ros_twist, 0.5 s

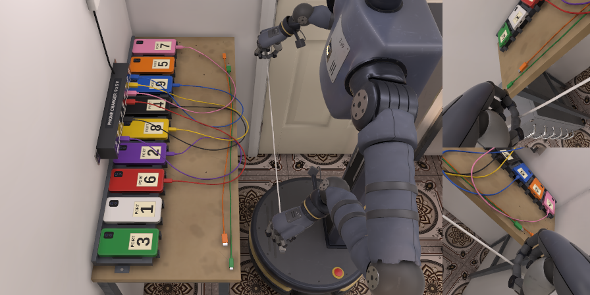R 234 -383 46, 1 -11 -99, 100 4 1, 0, tips 18 40 107, 19 53 108, 7 45 62, -10 43 56, -22 42 50. L 230 325 48, 1 25 -97, -99 -12 -4, 0, tips 17 -41 107, 19 -54 108, 6 -46 62, -10 -44 56, -22 -42 50. Base. Camera 392 792 1144, 0 -58 -82, -100 -1 0

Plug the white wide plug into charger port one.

right_twist: {linear: {x: 0.139, y: 0.012, z: 0.049}, angular: {x: 0.01, y: 0.01, z: 0.16}}
right_gripper: {position: 0.000}
right_thumb: {thumb_x: -0.003, thumb_y: -0.011, thumb_z: 0.010}
right_index: {index_x: -0.003, index_y: 0.010, index_z: 0.008}
right_middle: {middle_x: 0.000, middle_y: 0.000, middle_z: 0.002}
right_ring: {ring_x: 0.000, ring_y: 0.000, ring_z: 0.000}
right_little: {little_x: 0.000, little_y: 0.000, little_z: 0.000}
left_twist: {linear: {x: 0.138, y: 0.006, z: 0.049}, angular: {x: 0.00, y: -0.01, z: -0.15}}
left_gripper: {position: 0.000}
left_thumb: {thumb_x: 0.000, thumb_y: 0.004, thumb_z: 0.004}
left_index: {index_x: 0.000, index_y: -0.004, index_z: 0.004}
left_middle: {middle_x: 0.000, middle_y: 0.000, middle_z: 0.000}
left_ring: {ring_x: 0.000, ring_y: 0.000, ring_z: 0.000}
left_little: {little_x: 0.000, little_y: 0.000, little_z: 0.000}
cmd_vel: {linear: {x: 0.000, y: 0.000}, angular: {z: 0.000}}
